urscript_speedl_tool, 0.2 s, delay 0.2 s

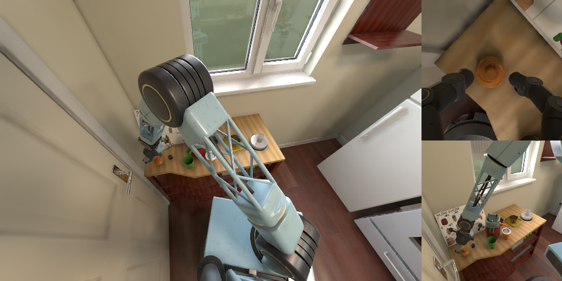R -369 807 475, -27 94 22, 59 -2 81, 49, tips 0 -38 176, 30 125 157, 0 35 178, -30 125 157. Camera 919, 0 80 59, 100 0 0

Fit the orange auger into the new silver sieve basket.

speedl(in_tool([-0.040, 0.001, 0.098, 0.00, 0.00, 0.00]), a=5)
rq_move(189)
set_thumb([0.000, 0.017, 0.000])
set_index([0.000, 0.000, 0.000])
set_middle([0.000, -0.018, 0.000])
set_ring([0.000, 0.000, 0.000])
